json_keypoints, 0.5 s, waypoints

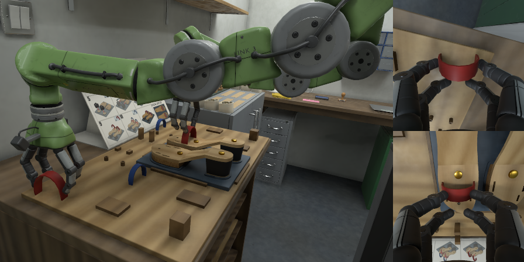R 503 -62 98, 0 -1 -100, 1 100 -1, 35, tips 19 -24 145, 18 27 146, -18 17 145, -18 -16 145. L 640 305 39, 1 -1 -100, 98 20 1, 60, tips 19 38 147, 18 -39 147, -18 -20 144, -18 21 144. Base. Camera 155 671 365, 36 -87 -33, -91 -41 7
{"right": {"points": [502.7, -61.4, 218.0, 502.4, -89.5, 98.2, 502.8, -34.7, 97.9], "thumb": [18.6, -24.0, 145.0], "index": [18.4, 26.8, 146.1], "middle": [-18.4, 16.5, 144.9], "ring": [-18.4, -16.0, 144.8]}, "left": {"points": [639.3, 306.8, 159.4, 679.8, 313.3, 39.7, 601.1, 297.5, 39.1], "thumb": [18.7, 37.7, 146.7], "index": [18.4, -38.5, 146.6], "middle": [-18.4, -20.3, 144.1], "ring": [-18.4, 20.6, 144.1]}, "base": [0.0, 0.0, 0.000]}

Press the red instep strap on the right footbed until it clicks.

{"right": {"points": [501.0, -62.0, 218.2, 501.2, -81.8, 98.3, 501.4, -42.7, 98.2], "thumb": [18.5, -20.8, 145.4], "index": [18.4, 18.3, 145.0], "middle": [-18.4, 15.9, 144.6], "ring": [-18.4, -15.4, 144.6]}, "left": {"points": [640.8, 306.8, 158.6, 674.2, 311.8, 38.8, 609.6, 298.9, 38.4], "thumb": [18.7, 30.1, 145.6], "index": [18.4, -26.7, 145.6], "middle": [-18.4, -27.0, 145.7], "ring": [-18.4, 27.1, 145.6]}, "base": [0.1, 0.0, 0.000]}
